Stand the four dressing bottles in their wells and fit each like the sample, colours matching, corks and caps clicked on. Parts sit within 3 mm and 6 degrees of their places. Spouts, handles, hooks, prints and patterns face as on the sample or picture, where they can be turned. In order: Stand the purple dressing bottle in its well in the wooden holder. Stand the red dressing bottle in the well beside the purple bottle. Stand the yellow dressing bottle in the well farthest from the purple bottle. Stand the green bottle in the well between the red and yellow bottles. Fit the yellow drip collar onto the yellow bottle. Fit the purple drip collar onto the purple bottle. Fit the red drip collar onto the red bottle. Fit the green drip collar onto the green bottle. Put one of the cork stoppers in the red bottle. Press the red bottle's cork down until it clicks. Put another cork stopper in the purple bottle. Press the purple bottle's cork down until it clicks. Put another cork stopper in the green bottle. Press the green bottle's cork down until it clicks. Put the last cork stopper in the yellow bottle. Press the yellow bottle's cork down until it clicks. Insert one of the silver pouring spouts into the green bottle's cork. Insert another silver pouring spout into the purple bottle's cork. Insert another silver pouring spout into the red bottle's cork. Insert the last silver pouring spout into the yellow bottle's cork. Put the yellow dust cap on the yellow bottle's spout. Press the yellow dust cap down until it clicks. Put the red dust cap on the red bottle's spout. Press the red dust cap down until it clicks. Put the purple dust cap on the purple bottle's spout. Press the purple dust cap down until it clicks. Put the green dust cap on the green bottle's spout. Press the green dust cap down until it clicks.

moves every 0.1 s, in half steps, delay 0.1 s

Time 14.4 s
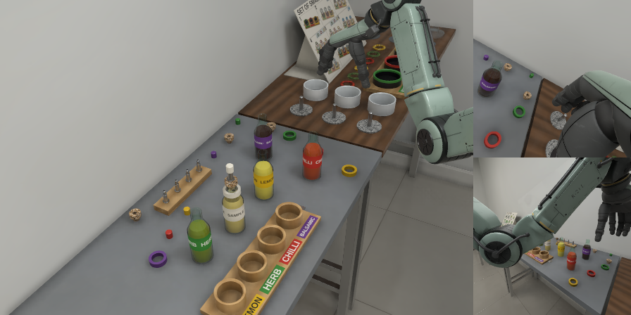C536 R562639530500600500428500570115t519487648i527625649m505626650r484626645e601640451

hold
B504500501
B515500503
B529500506
B540500509
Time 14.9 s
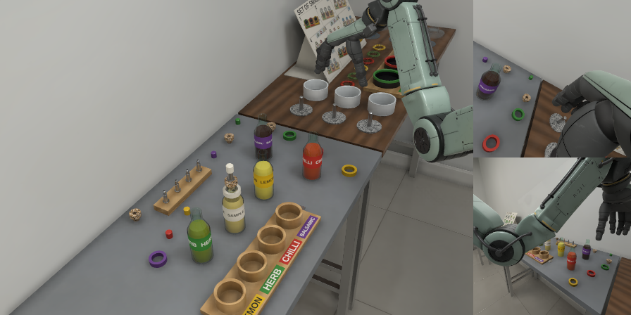C536 R559638532500600500428499569115t519487648i527625649m505626650r484626645e599640452

B546501511
B547501511
B543500508
B533500506
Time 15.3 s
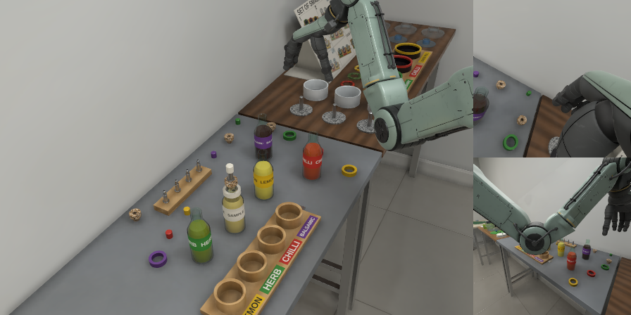C536 R536639546500600500426500567115t519487648i527625649m505626650r484626645e578640468

B519500505
hold
hold
hold
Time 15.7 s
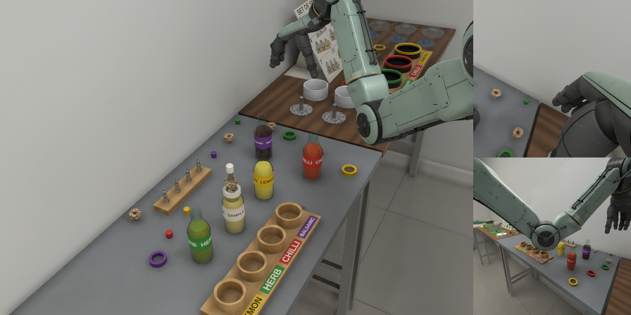C536 R531639548500600500425501566115t519487648i527625649m505626650r484626645e574639471

hold
hold
hold
hold
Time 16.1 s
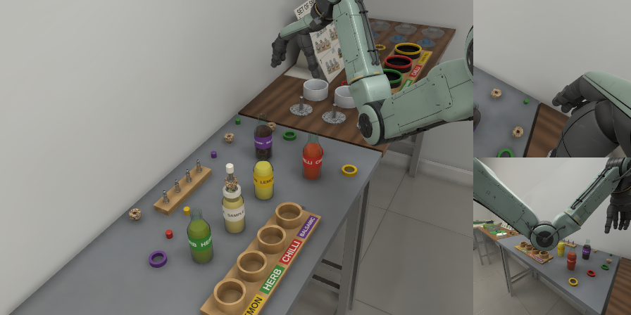C536 R531639548500600500425500566115t519487648i527625649m505626650r484626645e574640470

hold
hold
Ri501500500r500494501
Ri502500500m501500500r500468498
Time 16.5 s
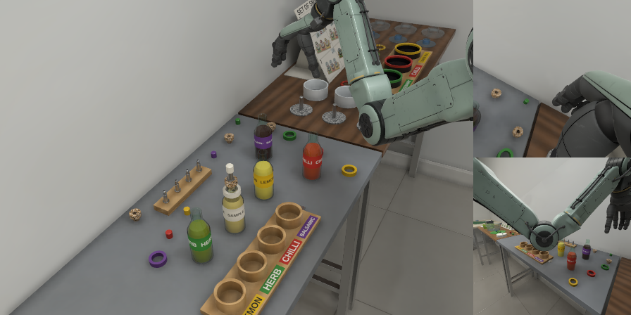C536 R532639548500600500425500566115t519487648i527625649m505626650r484626645e574640470

Ri503500500m502500500r501430472
Rm503500500r503432442
Rr506463442
Rr502493466
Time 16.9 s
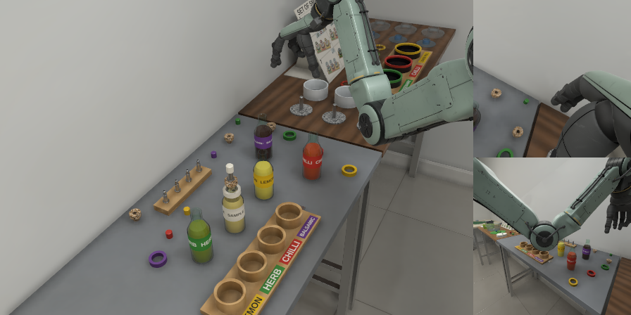C536 R532639548500600500425500566115t519487647i530625649m508626650r487550603e574640470

Rr500498491
Rr500499495
R495502496t500503501i500495501m500497500
R485506489t500506501i500491501m500494500
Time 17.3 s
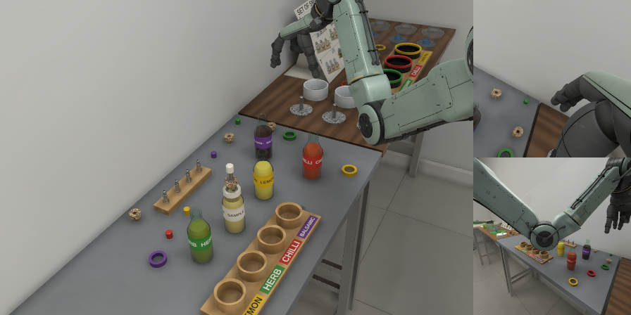C536 R531639548500600500425500566115t519487647i530625649m508626650r487548582e574640470

R468512478t500509501i500489500m500491500
R448518463500498500500t500510500i500490500m500490500
R436524450t500510500i500490500m500489500
R431528443500498500500t500510500i500490500m500489500
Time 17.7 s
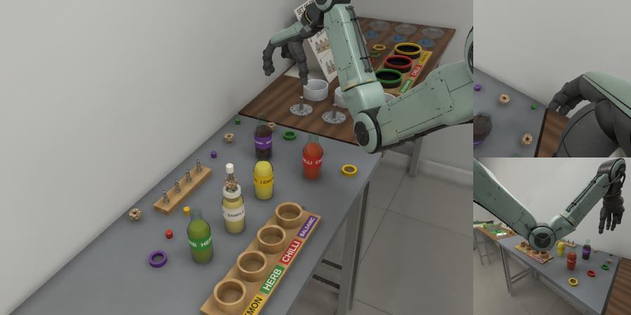C536 R521643540500600500425500566092t520500649i530609650m508613650r486548580e569643465

R436536443t500510500i500489500m500489500
R445546448500498500500t500511500i500490500m500489500
R458550461t500511500i500489500m500489500
R478544479t500511500i500495500m500489500
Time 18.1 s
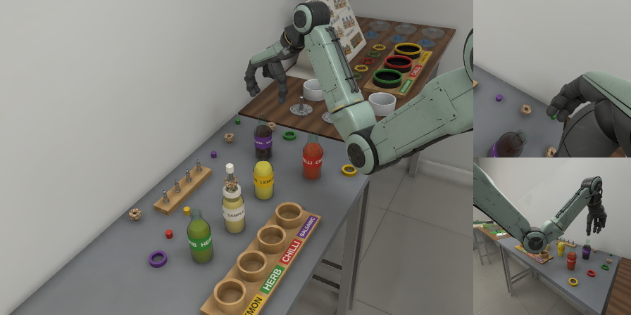C536 R509651530500600500424500565069t520511649i530597650m508600650r486548580e565648457

R493532493t500509500i500495500m500495500
R499514498t500502500m500496500
Rt500502500m500498500
Rt500506499i500496499m500495499r500500499
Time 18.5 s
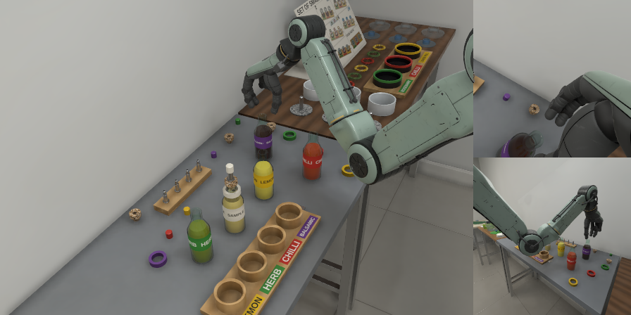C536 R507657528500600500424500565053t520520649i530591650m508592650r486548580e566651452

R500500500t500499500i501500500m500499500
R499504498t500501500i501498500m500497500
R497514495t500503500i500496500m500496500
R494522492m500495500r500500501
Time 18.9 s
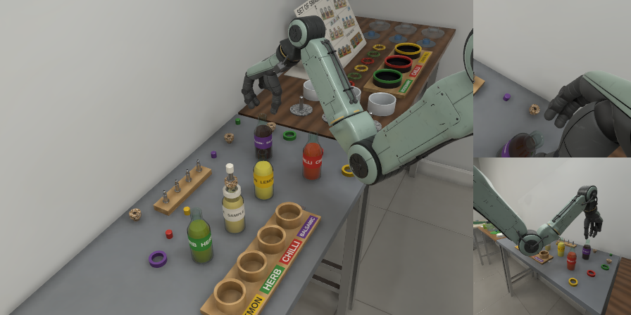C536 R507657528500600500424500565048t520521649i531589650m508589650r486548579e566652452

R494528492t500504500i500495500m500495500
R497530495t500504500i500496500m500496500
R500524497i500496500m500495500
R500516500t500504500i500495500m500496500
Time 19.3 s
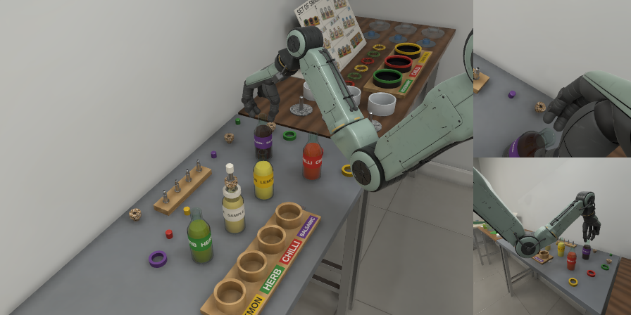C536 R506664526500600500424500565035t520528648i531582650m508582650r486548580e567654448

R500512500t500504500i500496500m500496500
Rt500504500i500496500m500496500
Rt500504500i500496500m500496500
R500500500t499504500i500496500m500496500
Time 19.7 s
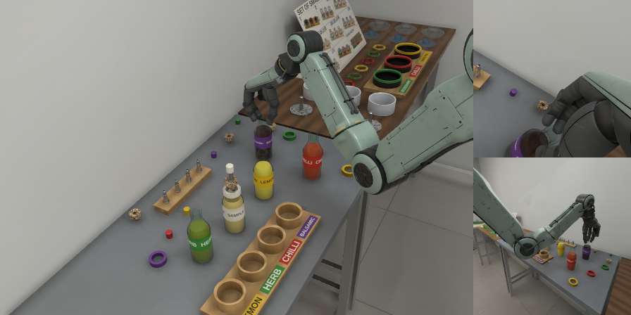C536 R506666526500600500424500565027t520531649i531578650m508577650r486548580e567655447

Rt499504500i500496500m500495500
Rt500504500i500495500m500495500
Rt500504500i500495500m500501500
Rt500502500i500499500m500499500
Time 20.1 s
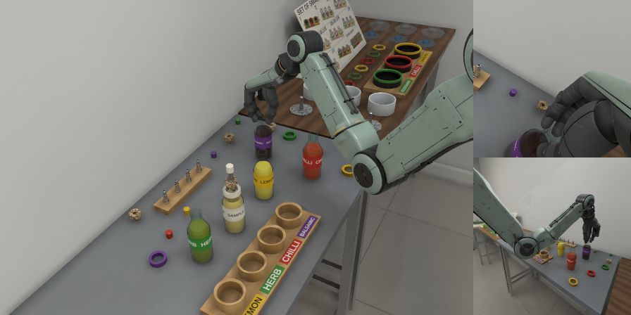C536 R506666526500600500424500565019t519535649i531573650m508573650r486548580e567655447

Rt501508498i499497499m500496498r500500498
Rt501513496i499495498m500492497r500500496
hold
Rt501512497i499493498m500492498r500500496
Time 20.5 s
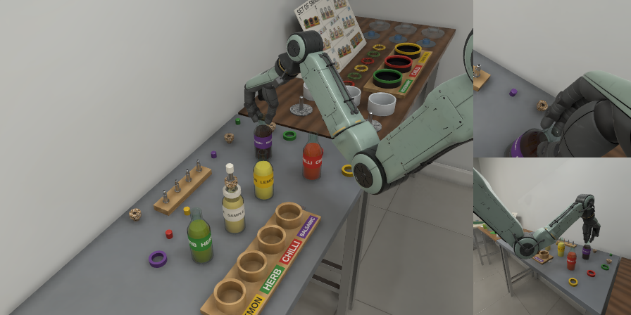C536 R506666526500600500424500565017t520537648i531573650m508573650r486548577e567655447

Rr500500497
Rr500500497
R500498500t501513497m499493497r500501497
R500496500
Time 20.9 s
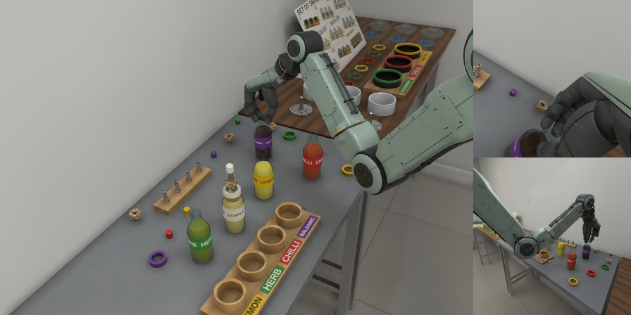C536 R506666526500600500424500565017t520536649i531572650m509572650r487548573e567655447

R500492500r500501497
R500488500t501514496r500501497
R500488500t501516496i499493498m500492497r500501497
Rt501517495i498492497m500491496r500501498
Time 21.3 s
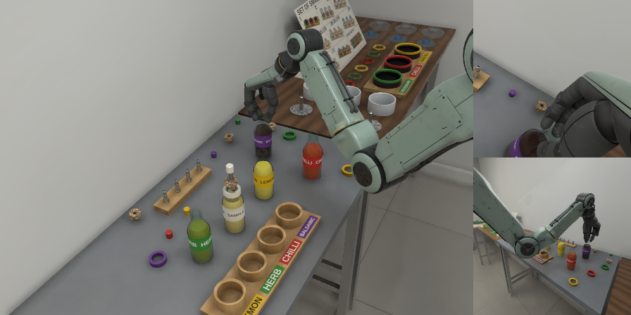C536 R506664526500600500424500565017t520536649i531572650m508572650r486550569e567654448

R502494499t501518495i498491497r500501498
Rr500501499
R500498500
R500496500
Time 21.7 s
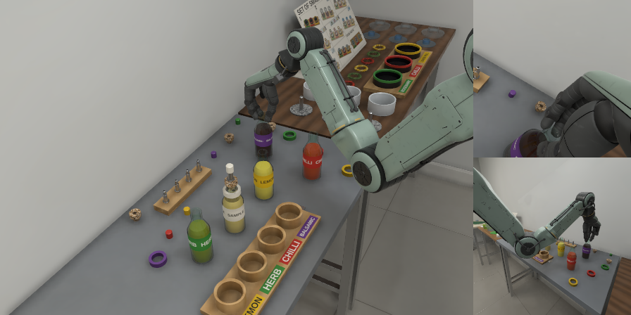C536 R506663526500600500424500565016t520537649i531572650m508572650r486551567e567654448

R500486500e500488500
R500470500e502472499
R499456498e500460500
R499448498e498456504
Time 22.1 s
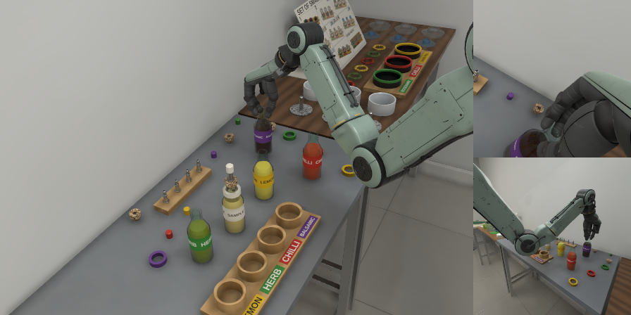C536 R506658526500600500424500565016t520537649i531572650m508572650r486551567e567649448

R500450500e498458504
R500456500e500460500
R500456500e500460500
R502458499e500460500
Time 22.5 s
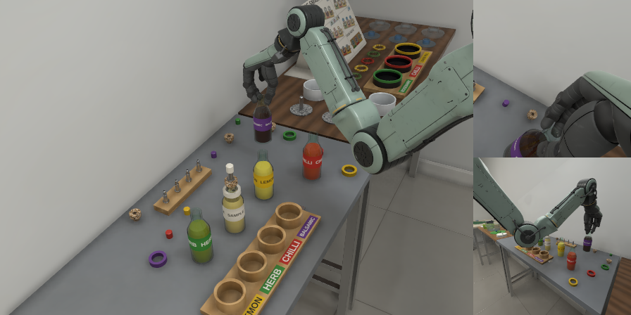C536 R506648526500600500424500565016t520537649i531572650m508572650r486551567e566639449

R502460499e502462499
R500462500e502462499
R500470500e502464496
R500484500e503478493
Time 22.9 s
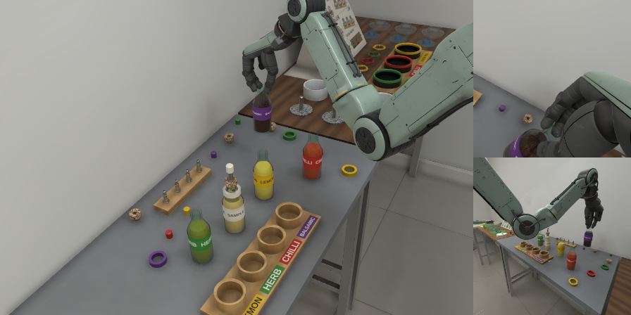C536 R506640526500600500424500565016t520537649i531572650m508572650r486551567e567631449

hold
hold
hold
hold
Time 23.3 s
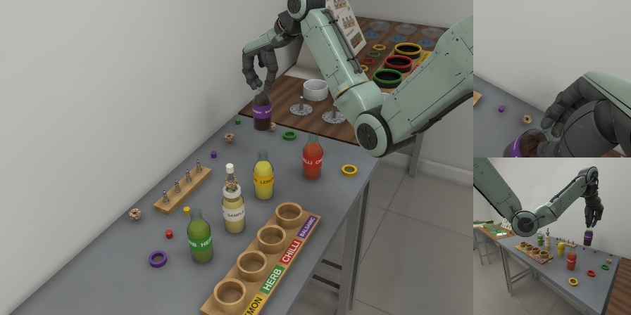C536 R506640526500600500424500565016t520537649i531572650m508572650r486551567e567630448

R511492485501502502500
R525486466501504502500
R538484439500506500500
R548482418499506498500
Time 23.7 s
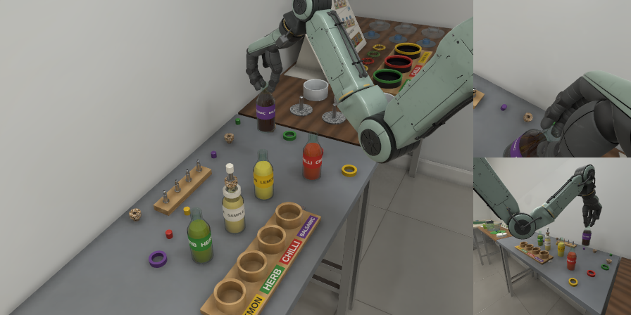C536 R510638521499600501425499567016t520537649i531572650m508572650r486551567e569632445

R546484405499502498500
R540488399499498498500
R532496395497492500500
R523502394497486500500
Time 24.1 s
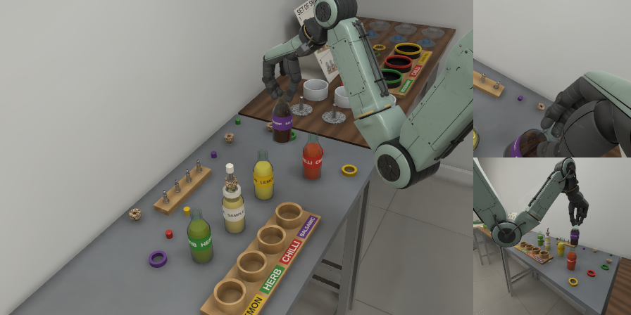C536 R520635498499600501425499566016t520537649i531572650m508572650r486551567e576640429

R515508392499480498500
R507514391499474498500
R498522392497470500500
R491530396497468500500
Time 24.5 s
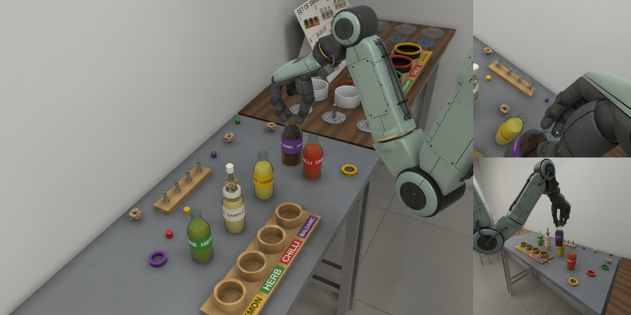C536 R522639474500600501414499552016t520537649i531572650m508572650r486551567e584645414

R486540403497466500500
R482548415497466500500
R484548443497472500500
R489540471498482501500
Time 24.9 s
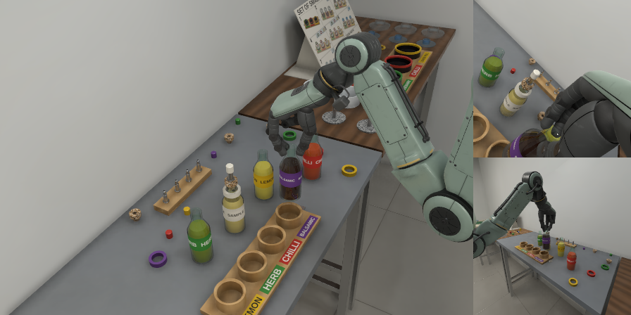C536 R519647457500600501405500532016t520537649i531572650m508572650r486551567e590646403

R495522489498492501500
hold
R500500500
hold
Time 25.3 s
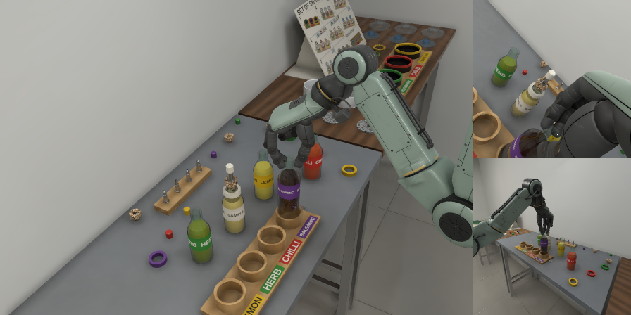C536 R518651455500600500404500527016t520537649i531572650m508572650r486551567e594646400

R499500498
R499504496
R499510496
R500510497
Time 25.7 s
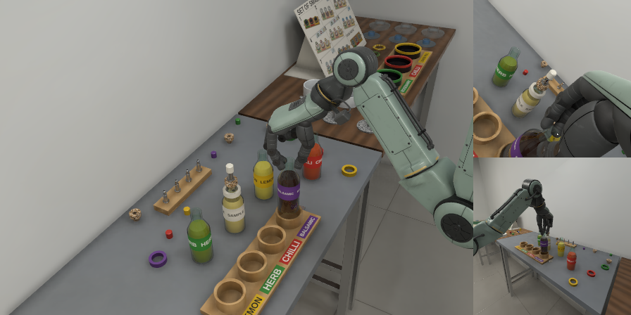C536 R518653454500600500404500527016t520537649i531572650m508572650r486551567e595646399

R502508499
R500510500t500518494i499492497m499491496
R500514500
R500522500
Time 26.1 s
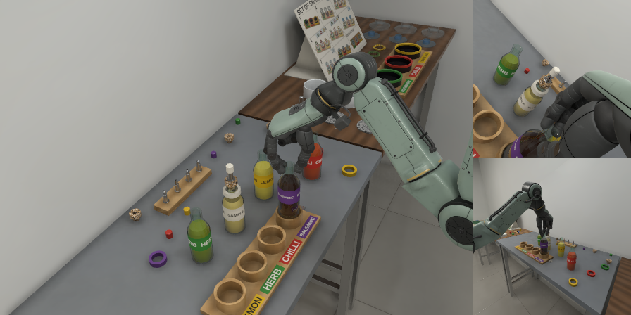C536 R518655454500600500404500527016t519537649i531572650m508572650r486551567e595646398

R500526500
R500524500
R500518500
R502512499
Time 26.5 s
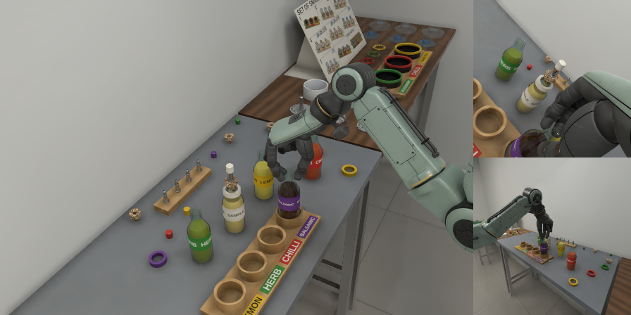C536 R518661454500600500404500527016t519537648i531572650m508572650r486551567e598646395

R502506499
hold
hold
R498502501t500509498i499496499m500495498
R498504501t500501500i500499500m500499500
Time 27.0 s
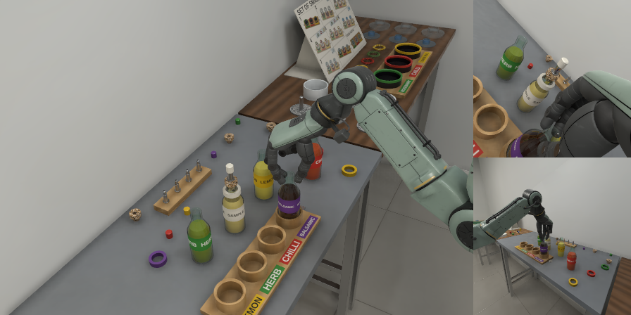C536 R518662454500600500404500527016t519537648i531572650m508572650r486551567e599646394

Rt500499500i500501500m500501500
hold
Rt500500499i500501500m500501500
Rt500499500i500501500m500502500
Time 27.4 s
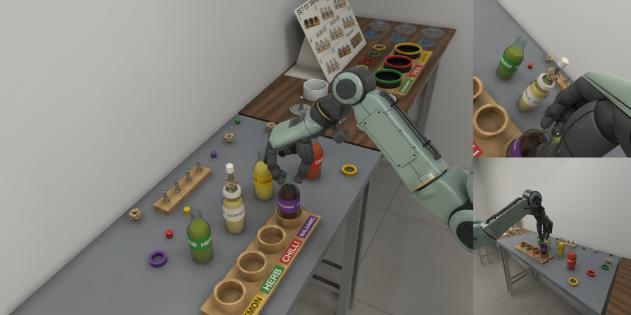C536 R518662454500600500404500527020t519534649i531573650m508573650r486551567e599646394

Rt500500499i500501500m500501500
R500488500t500496500i500505500m500504500
R500472500t500492500i500509500m500509500r500498505
R502460506t500490501i500511500m500511500r500497508
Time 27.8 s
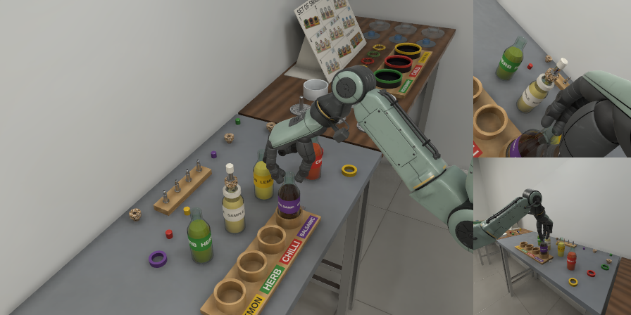C536 R518660454500600500404500527029t519530648i531579650m508578650r486551569e598646395

R506456515t500490500i500511500m500512500r500498509
R512456538i500508500m500508500r500499507
R520456564500502500500t500497500r500500504
R529464580499504498500r500500502
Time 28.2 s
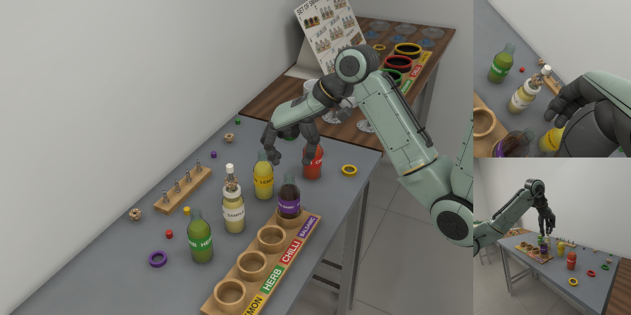C536 R521650462499600500404499528050t519521648i531590650m508590650r486548579e591646404

R532474585499506498500r500500501
R535484588502506499500
R539492587502506499500
R542504585500508500500
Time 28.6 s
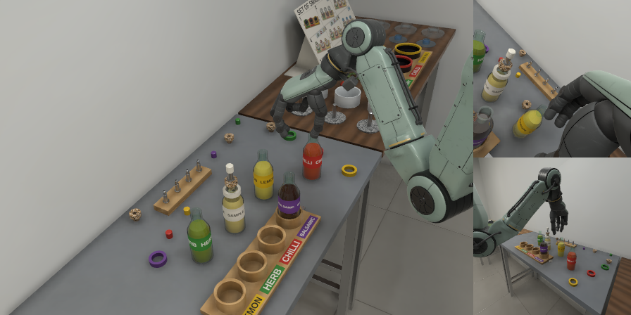C536 R527646479499600500405499531050t519521649i531590650m508590650r486548579e586645414

R541516583502508499500
R539528577502506499500
R537538567502506499500
R526540545502506499500
